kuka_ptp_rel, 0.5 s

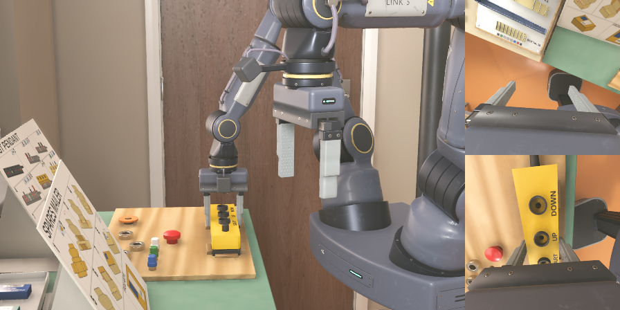R joints -17 19 -37 129 -16 30 104, 323 -293 56, 0 0 -100, -95 31 0, 62. L joints 6 14 -2 74 -19 90 -9, 449 369 317, 0 0 -100, 0 -100 0, 110. Torso joints 486. Base. Camera 841 1131 523, -35 -92 -20, -93 36 0

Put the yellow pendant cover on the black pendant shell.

R: PTP_REL {A1 1.85, A2 2.45, A3 0.82, A4 0.16, A5 1.25, A6 -2.71, A7 -1.25}
R: GRIP(51.7)
L: PTP_REL {A1 -0.08, A2 0.21, A3 0.03, A4 -0.30, A5 -0.03, A6 0.18, A7 0.07}
